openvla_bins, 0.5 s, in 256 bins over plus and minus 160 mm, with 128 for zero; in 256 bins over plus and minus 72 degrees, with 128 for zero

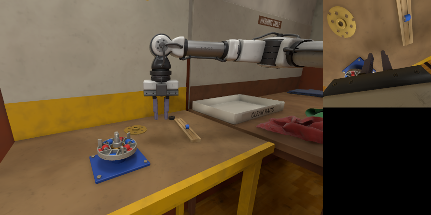R -2 28 541, 1 96 27, 100 -2 6, 23. Base. Camera 265, 0 -96 -26

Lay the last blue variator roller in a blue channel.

195 128 184 128 124 127 53 128 128 128
